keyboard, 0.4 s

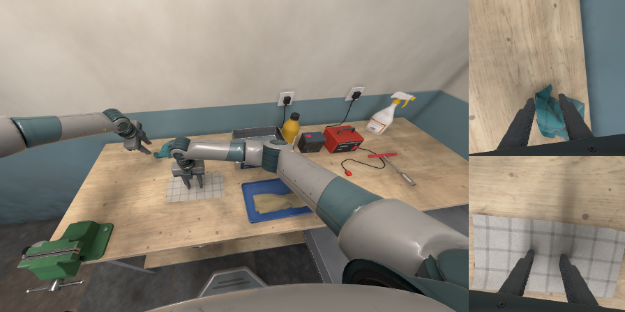R -191 667 399, 0 100 0, 99 0 11, 48. L -451 585 579, -5 93 38, -13 -38 92, 45. Base. Head -8 48. Camera 1581, 0 75 67, 100 0 0

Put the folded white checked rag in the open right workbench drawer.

R> d1 x7
